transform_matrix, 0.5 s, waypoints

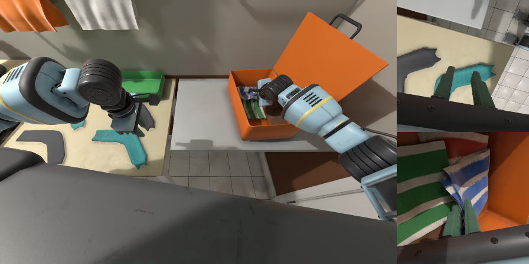R 744 -196 832, 66 5 -75, 72 25 65, 7. L 405 248 918, 12 2 -99, -98 -18 -12, 30. Base. Head 9 57. Camera 181 11 1300, 53 9 -84, 16 -99 0
right matrix: -0.217 0.723 0.656 0.744 0.968 0.246 0.050 -0.196 -0.125 0.646 -0.753 0.832; gripper: 0.007
left matrix: 0.177 -0.977 0.120 0.405 -0.984 -0.177 0.018 0.248 0.003 -0.121 -0.993 0.918; gripper: 0.030
base: 0.000 0.000 0.000
head: 0.160 0.999

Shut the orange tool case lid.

right matrix: -0.219 0.735 0.642 0.743 0.968 0.247 0.048 -0.196 -0.124 0.632 -0.765 0.834; gripper: 0.016
head: 0.160 0.998
